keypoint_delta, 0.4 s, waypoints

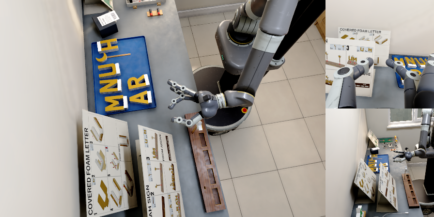R 52 853 302, -96 24 -17, -18 -1 98, 32, tips 0 -29 176, 30 124 158, 0 27 178, -30 122 159. Base. Camera 1125, 0 94 35, 100 0 0

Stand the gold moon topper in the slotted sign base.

R356508570534558482525564489t500500500i500502499m500500500r500503497 B500500500
